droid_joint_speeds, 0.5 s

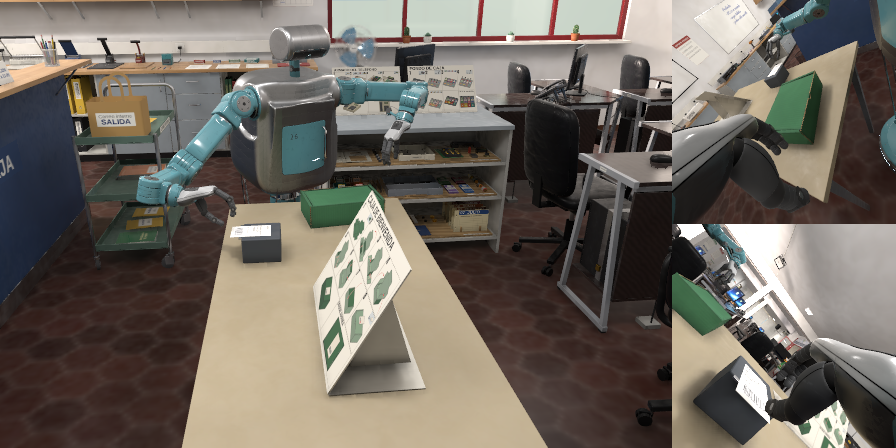R joints 25 52 25 58 114 -91 -89, 488 -519 123, 49 43 -76, 42 64 64, 30, tips 15 24 124, 21 69 125, 4 70 125. L joints 92 67 -80 123 99 -58 -15, 429 187 152, -3 -1 -100, -35 94 0, 63, tips 15 -8 124, 21 -86 126, 4 -86 125. Torso joints 231. Base. Camera 1828 -1182 715, -72 57 -39, 62 78 0

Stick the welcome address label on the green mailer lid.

[0.00, -0.15, -0.12, 0.04, -0.05, 0.15, -0.08, 0.68, 0.000, 0.000, 0.000, 0.000, 0.000, 0.000, 0.000, 0.000, 0.000, 0.00, 0.00, 0.00, 0.00, 0.00, 0.00, 0.00, 0.34, 0.000, 0.000, 0.000, 0.000, 0.000, 0.000, 0.000, 0.000, 0.000, 0.001, 0.000, 0.000, 0.000]
